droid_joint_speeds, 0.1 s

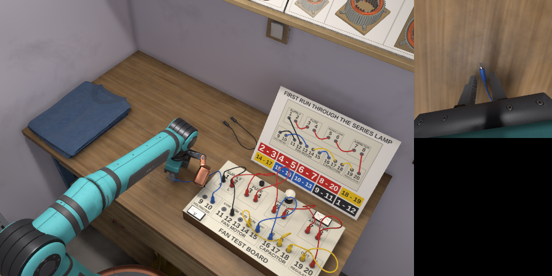R joints 28 -15 123 11 76 70, 446 -163 41, 4 19 -98, 98 -19 0, 27. Camera -350 -359 1153, 66 6 -75, 9 -100 -1

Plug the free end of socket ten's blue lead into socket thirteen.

[0.00, 0.02, 0.09, 0.01, -0.11, -0.02, 0.76]
